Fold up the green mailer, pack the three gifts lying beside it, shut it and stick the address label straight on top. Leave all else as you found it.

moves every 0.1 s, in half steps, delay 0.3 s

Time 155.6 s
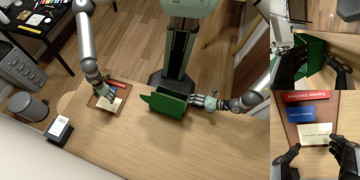C562 R435714352500600500593500463105t500439645i523561647m500562647r477561647e429612418 L565725342424555534550583476042t500531645i523471647m500471647r477471647e660639367

Rt500491493r500508494
Rt500496496
Rt500496496
R500506500t500501501i500498501m500498501r500498501
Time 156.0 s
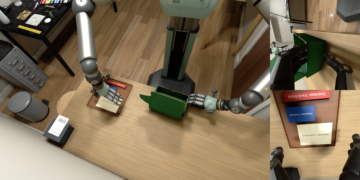C562 R435714352500600500593500463126t500402630i523601630m500601630r477600630e429612418 L565725342424555534550583476042t500531645i523471647m500471646r477471647e660639367

R502546499t500505505i500494504m500494504r500493504e512518486
R502586501500502500500t500509508i500491506m500491506r500490506 Lr500506499
R502588501t500511509i500494503m500489507r500494503
R502568499t500507505i500496502m500495502r500495503
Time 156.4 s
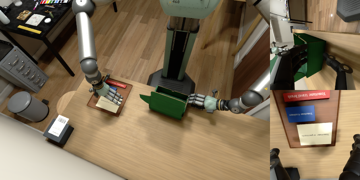C562 R435715352500600500593500463126t500399626i523599631m500600630r477600630e430613417 L565725342424555534550583476042t500531645i523471647m500471646r477471647e660639367

R500548500498500501500t500506504i500497502m500497501r500495503
R501540502t500501500i500499501m500499500r500499501
R501522502t500503502i500498501m500497502r500499500
Rt500499500i500498501m500501500r500500501
